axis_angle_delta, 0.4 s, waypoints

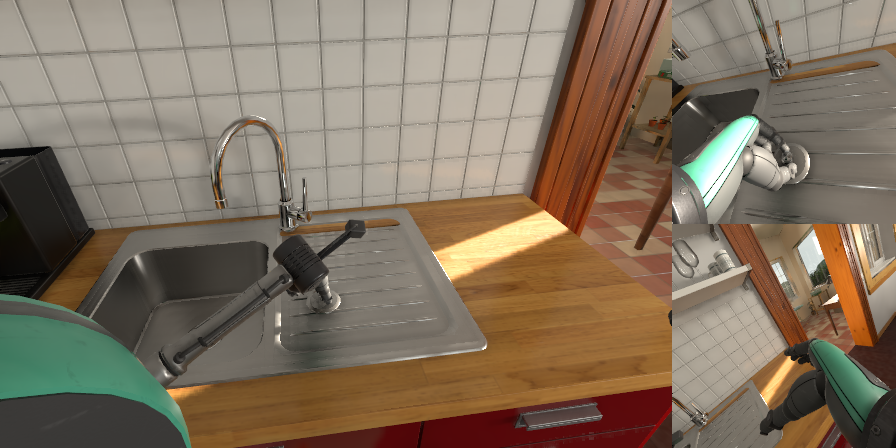R 491 -55 1187, 30 89 -33, 95 -25 18, 96, tips 15 -12 123, 21 106 124, 4 106 125, -13 107 122, -28 104 102. L 476 409 931, 33 -12 -94, -35 -94 0, 9, tips 16 -30 124, 16 -63 125, 6 -45 63, -10 -43 56, -22 -42 50. Camera 94 56 1406, 66 54 -52, 62 -79 -3

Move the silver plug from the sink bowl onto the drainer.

right position: 0.0 0.0 0.0
left position: -0.1 0.0 1.4; rotation: -0.47 -0.88 0.03 1.1; gripper: 2.8; thumb: -0.1 1.5 0.0; index: -0.1 -1.7 0.0; middle: 0.0 0.2 0.7; ring: 0.0 0.2 0.6; little: 0.1 0.2 0.5
